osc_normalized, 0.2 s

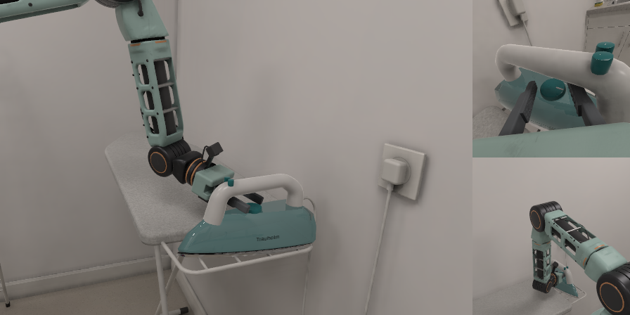R 350 -553 947, -19 -95 -26, -98 20 0, 48. Camera -284 -718 1210, 92 31 -25, 33 -94 6

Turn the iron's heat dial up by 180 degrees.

[0.000, 0.000, 0.000, 0.000, 0.000, 0.000, 0.25]
